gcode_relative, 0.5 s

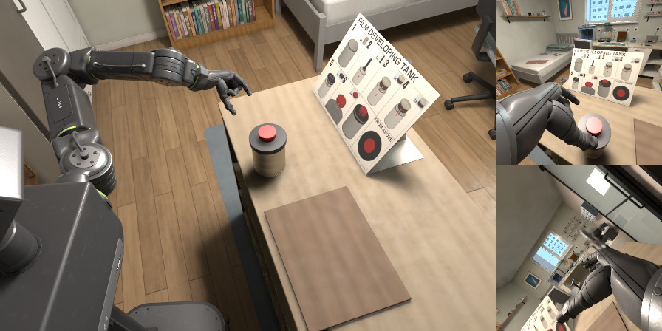R 550 -130 286, 27 95 14, 96 -27 -1, 81, tips 13 -10 103, 18 89 104, 3 90 105, -11 90 102, -24 88 86. L 379 452 281, 51 -31 -80, -51 -86 1, 44, tips 13 0 105, 13 -77 106, 5 -37 62, -8 -34 56, -18 -33 50. Base. Camera 446 -227 887, -7 61 -79, 100 -2 -10

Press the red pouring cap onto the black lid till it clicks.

M2
